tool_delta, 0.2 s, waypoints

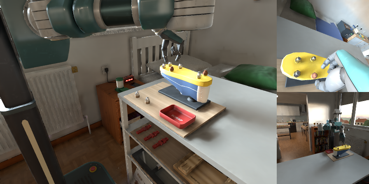R 146 196 714, 0 100 1, 99 0 12, 20, tips 15 22 125, 15 71 126, 6 44 74, -10 40 66, -21 39 60. Base. Camera 397, -2 45 89, 100 4 0

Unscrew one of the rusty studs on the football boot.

R499500502500500500480t500510497i501489497m500500499r500501499l500500499 B500500500
